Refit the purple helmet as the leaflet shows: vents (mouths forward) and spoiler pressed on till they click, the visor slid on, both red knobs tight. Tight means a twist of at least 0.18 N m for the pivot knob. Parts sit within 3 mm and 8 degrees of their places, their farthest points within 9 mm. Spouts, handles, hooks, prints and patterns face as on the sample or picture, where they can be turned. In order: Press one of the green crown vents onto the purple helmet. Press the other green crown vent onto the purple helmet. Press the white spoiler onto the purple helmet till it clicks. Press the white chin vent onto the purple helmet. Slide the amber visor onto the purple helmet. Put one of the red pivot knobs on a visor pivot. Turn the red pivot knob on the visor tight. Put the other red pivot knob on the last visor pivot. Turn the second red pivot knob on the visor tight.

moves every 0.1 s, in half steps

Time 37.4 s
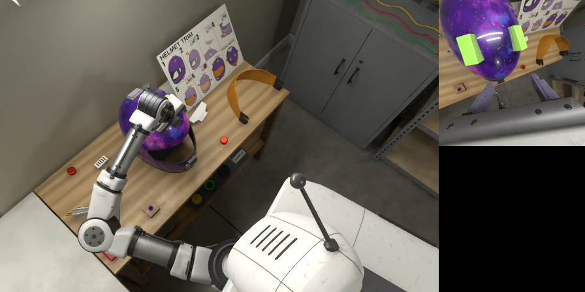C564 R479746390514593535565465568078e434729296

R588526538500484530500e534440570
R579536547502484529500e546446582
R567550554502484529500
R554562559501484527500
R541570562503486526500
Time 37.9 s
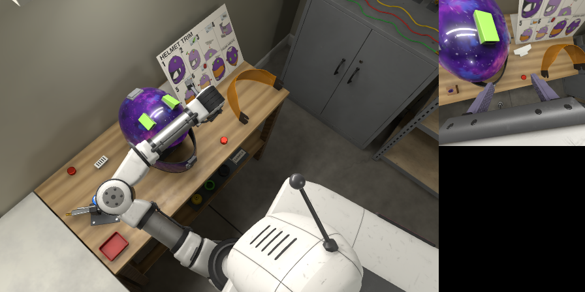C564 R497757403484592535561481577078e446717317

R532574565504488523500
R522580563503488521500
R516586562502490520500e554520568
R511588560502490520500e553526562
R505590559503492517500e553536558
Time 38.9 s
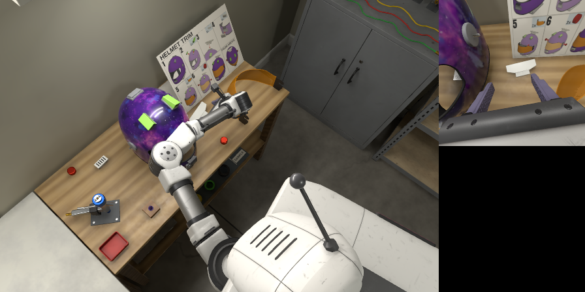C564 R503801434450580533551497586078e474733349

R492594551501494511500
R493584545501494511500
R494572538501496511500
R494552526
R495534516499498503500
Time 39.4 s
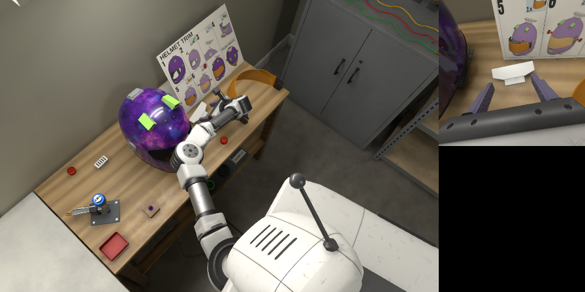C564 R501820445441575531547500588078e488747356

R497516506
hold
hold
hold
hold
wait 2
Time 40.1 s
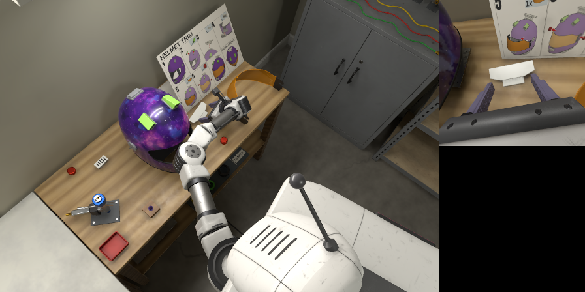C564 R501822445441575530547501588078e489749356

R498518501501502502500
R497534502501504502500
R494544501500504500500e504518500
R493540504
R491532505
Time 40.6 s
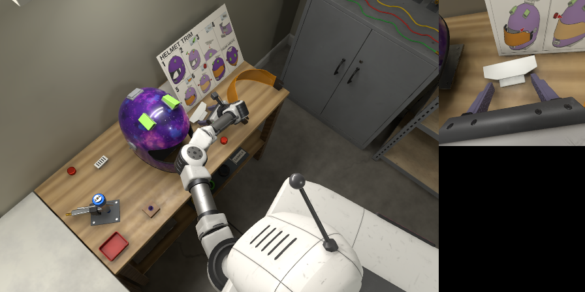C564 R499831446441574532549501587078e490752356

R490522506
R490510503
hold
R500500500
R500500500500500500460
R500500500500500500460
R500500500500500500460
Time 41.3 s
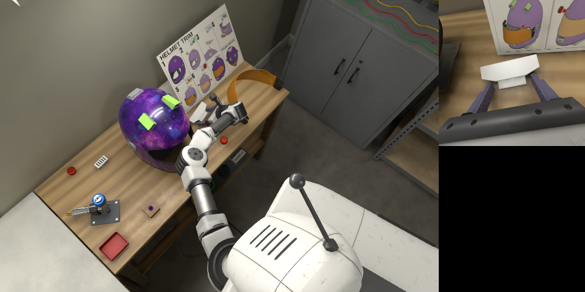C564 R498833446441574532549501587078e491754356

hold
R500500500500500500460
R500500500500500500490
R500498500500500500490
R500490500500500500490
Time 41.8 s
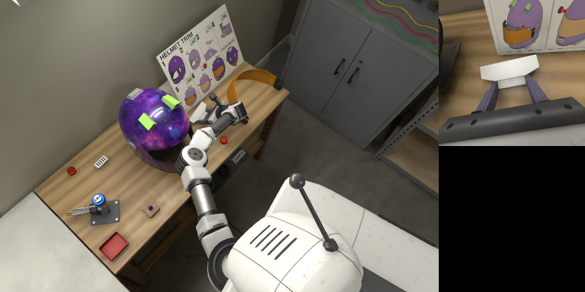C564 R498833446441574532549501587055e491754356

R500480500
R500466500
R501456502
R501458502
R500472500
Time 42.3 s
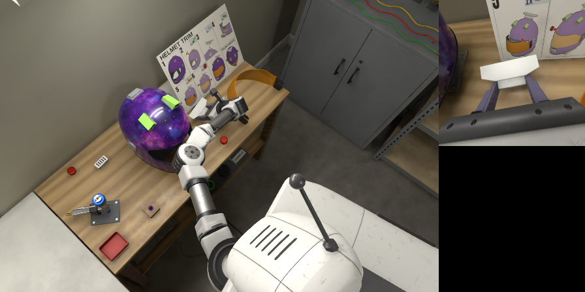C564 R498824447442575532549501587055e488750356

R497486499
hold
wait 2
R503490501
R503476501e498482501
R504450503498502497500e490466499
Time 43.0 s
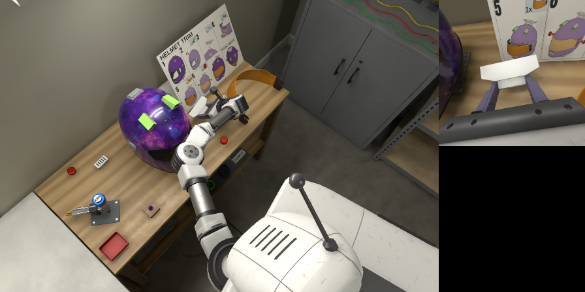C564 R498821447441574532549501587055e488747356

R505428504497502495500e491454500
R505406504495502496500
R505394504495502496500
R505392504494502494500
R502390503494502494500
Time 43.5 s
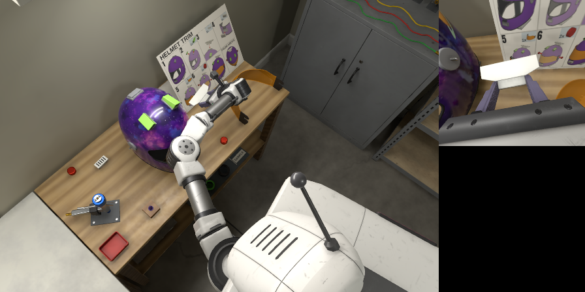C564 R499797448446578530550502586055e485735355

R498390501494502494500e495444491
R492390498496502493500e490440487
R483392491496502493500e487440484
R476392486493502492500
R470398483493504492500
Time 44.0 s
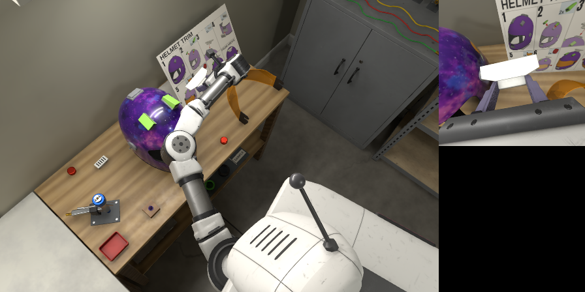C564 R497769446451583528552502585055e482720351

R463400479493504492500
R456406474492504490500
R448410469492504490500e470454466
R438420463492504490500e464456460
R433426457492504490500
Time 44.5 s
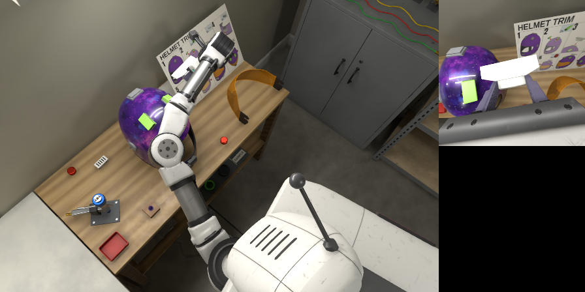C564 R485745439459588524556503583055e474709343

R426438454491504489500
R420446451490504487500
R415460447490504487500
R413470443490506487500e450488448
R412488441489508484500e450496448
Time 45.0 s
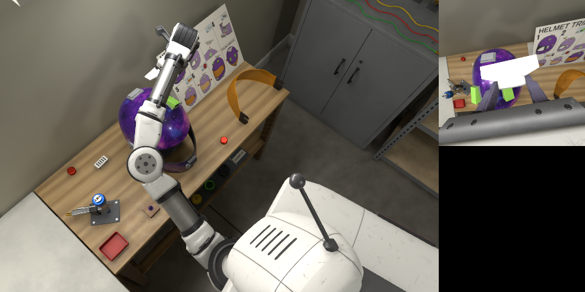C564 R465733425471594519560503580055e462704331

R417502441488508482500
R433522450488508482500
R454532462489506484500
R477524479493504488500
R493508492497502495500
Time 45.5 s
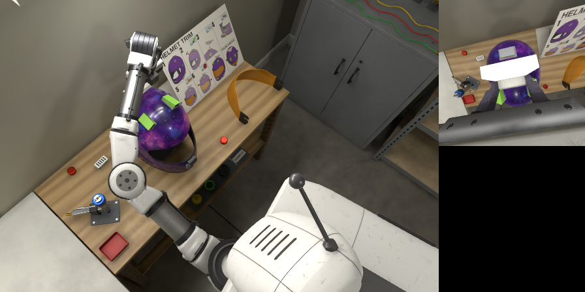C564 R450737414486598511565500576055e452709322

hold
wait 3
R500500500
hold
hold
R495506503
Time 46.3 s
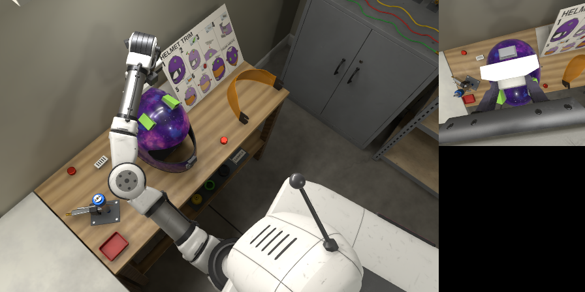C564 R450737414486598511565501576055e452709322

R489512509503500501500
R479522516504498503500
R470532524506498503500
R462542530508498502500e497520506
R457548533508498502500e498522508
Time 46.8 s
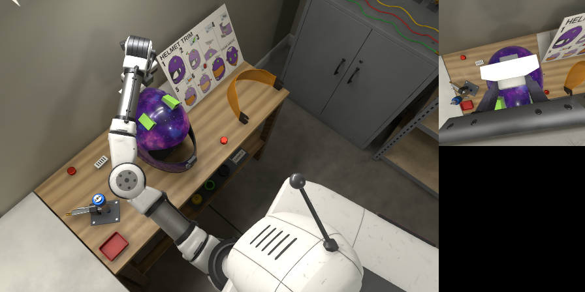C564 R444743418485598515564499577055e452712324

R457548533508496502500e499524510
R460546531508496502500
R477538517506498503500
R495530503
R504518495
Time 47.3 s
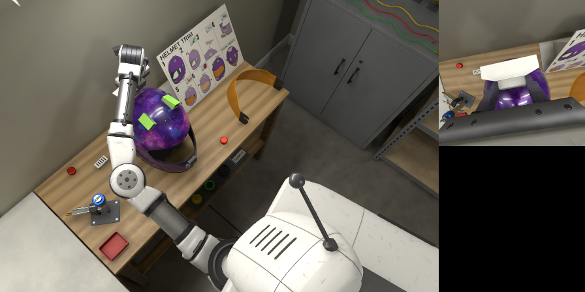C564 R436754424482597519563496578055e451718325

R505514497
R504510503
R502508508
R501506511
R501508511497502499500
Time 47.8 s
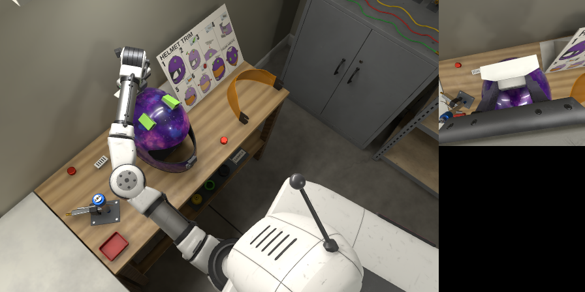C564 R437756424482597519562496578055e451719325

R503510510492504498500
R503512505488506495500
R504512500491504496500
R504510495495502496500
R508514493497502495500
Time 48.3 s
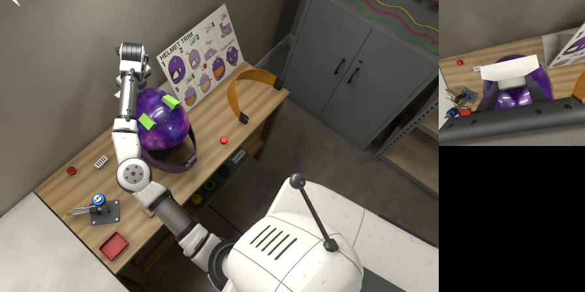C564 R437757424485598512565501576055e454719330

R511520491493500492500
R511524491
R512528489494500494500
R513528490495500496500
R515528489498500497500
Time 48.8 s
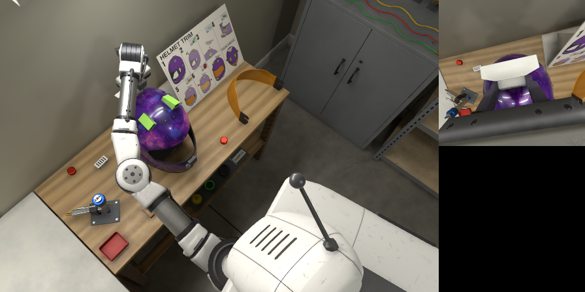C564 R437757424486598512565501576055e454720329

hold
hold
hold
R514530488492500490500
R516532487491500489500
R516532487490500487500
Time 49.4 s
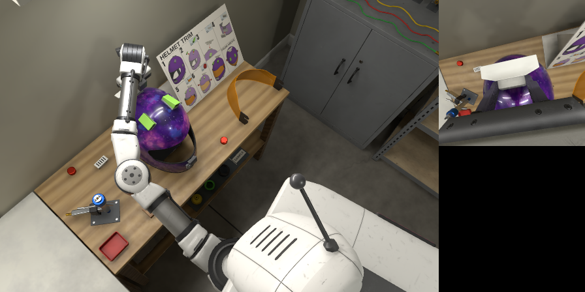C564 R437757424485598512565501576055e453720329

hold
R514528488492500490500
R510524490493500492500
R506514494495500496500
R503504498499500498500
R500500500500500500500e501492497
R498496501501500502500
hold
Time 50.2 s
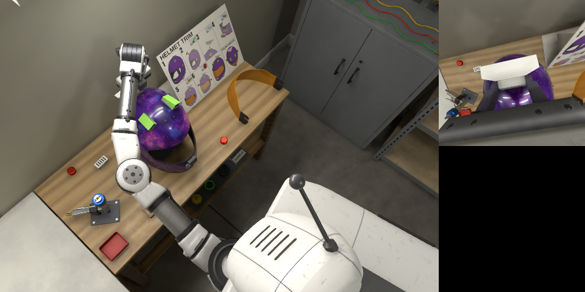C564 R437757424485598512565501576055e454719329

hold
R498494501501500502523
hold
hold
hold
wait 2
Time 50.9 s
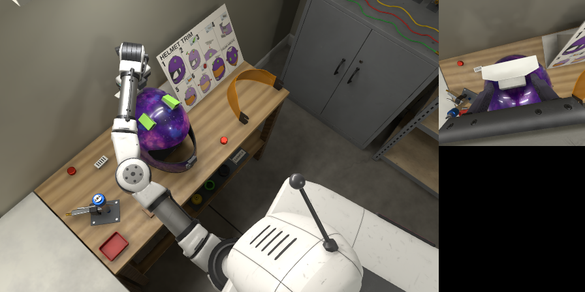C564 R437756424485598512565501576078e454718329

hold
hold
R501496497
R504490495
R510476492
R516460487499500498500
